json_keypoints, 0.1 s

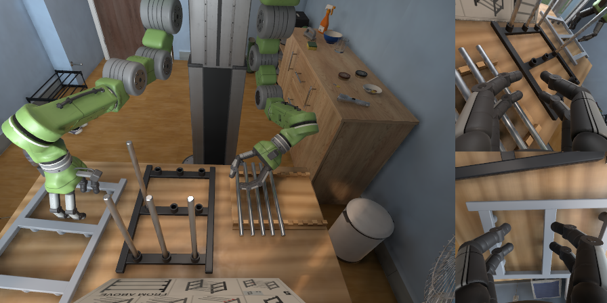R 640 -351 96, 0 0 -100, 100 -9 0, 61, tips 18 -39 147, 18 39 147, -18 39 147, -18 -39 147. L 552 71 98, 40 -74 -55, -57 -66 49, 27, tips 19 21 147, 18 -22 147, -18 -22 147, -18 21 146. Base. Camera 1008 -4 666, -71 6 -70, 2 100 6
{"right": {"points": [640.1, -350.9, 216.2, 599.3, -347.5, 96.3, 680.4, -354.6, 96.2], "thumb": [18.4, -38.6, 146.8], "index": [18.4, 38.8, 146.7], "middle": [-18.4, 38.8, 146.7], "ring": [-18.4, -38.8, 146.7]}, "left": {"points": [504.6, 160.0, 163.7, 538.9, 55.8, 109.6, 565.4, 86.9, 86.8], "thumb": [18.9, 21.2, 146.8], "index": [18.4, -21.5, 146.5], "middle": [-18.4, -21.5, 146.6], "ring": [-18.4, 21.4, 146.5]}, "base": [0.0, 0.0, 0.000]}

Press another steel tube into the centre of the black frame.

{"right": {"points": [640.1, -351.0, 216.4, 599.3, -347.6, 96.5, 680.6, -354.8, 96.4], "thumb": [18.4, -38.8, 146.8], "index": [18.4, 38.6, 146.7], "middle": [-18.4, 38.6, 146.7], "ring": [-18.4, -38.7, 146.7]}, "left": {"points": [504.0, 206.7, 170.3, 533.1, 108.4, 103.7, 553.3, 142.7, 78.5], "thumb": [19.0, 21.3, 146.8], "index": [18.4, -22.1, 146.4], "middle": [-18.4, -21.4, 146.3], "ring": [-18.4, 20.9, 146.4]}}
